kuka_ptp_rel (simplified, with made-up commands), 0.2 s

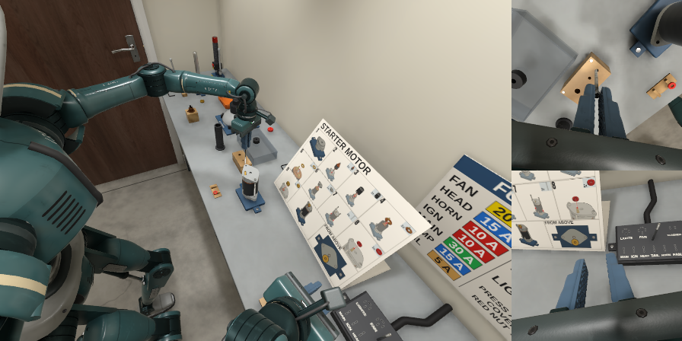R joints 47 76 -45 116 -119 50 29, 533 -330 198, 75 19 -64, 24 -97 -1, 24. L joints 89 31 -89 66 -90 91 -23, 577 215 135, -3 0 -100, -85 -53 2, 7. Torso joints 412. Base. Camera 352 -404 673, 28 64 -71, 93 -37 3

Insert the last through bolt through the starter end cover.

L: PTP_REL {A1 3.20, A2 -0.21, A3 -1.22, A4 0.33, A5 2.44, A6 1.38, A7 4.60}
L: GRIP(0.0)
